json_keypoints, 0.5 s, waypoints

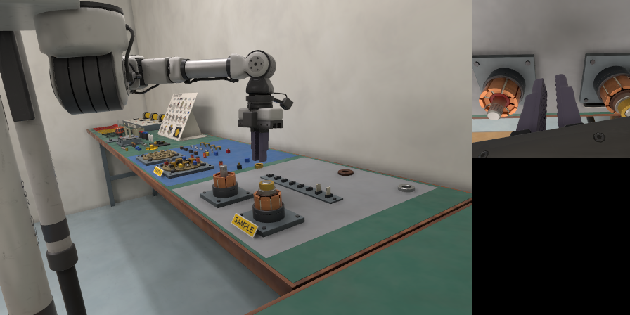R 599 100 117, -10 -3 -99, 31 -95 0, 12. Base. Camera 224 -599 305, 40 89 -23, 90 -42 -8
{"arm": {"points": [611.2, 103.6, 236.4, 593.9, 115.1, 117.1, 603.8, 84.5, 117.1]}, "base": [0.0, 0.0, 0.000]}

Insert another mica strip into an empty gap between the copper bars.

{"arm": {"points": [743.2, 41.0, 181.9, 713.0, 54.5, 65.4, 716.1, 22.5, 65.3]}, "base": [-0.1, 0.0, 0.000]}
